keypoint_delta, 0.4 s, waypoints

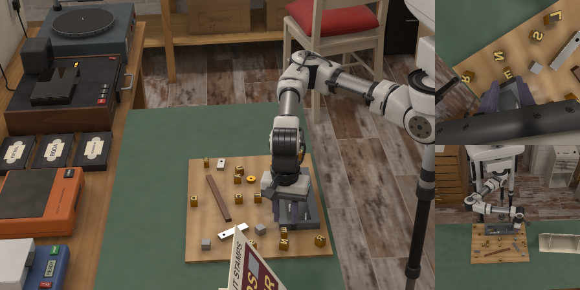R 110 1081 1310, 0 100 1, -96 0 27, 32. Base. Camera 1150, -3 55 84, 100 5 0

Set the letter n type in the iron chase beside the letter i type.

R496509452499499497501499504 B500500500
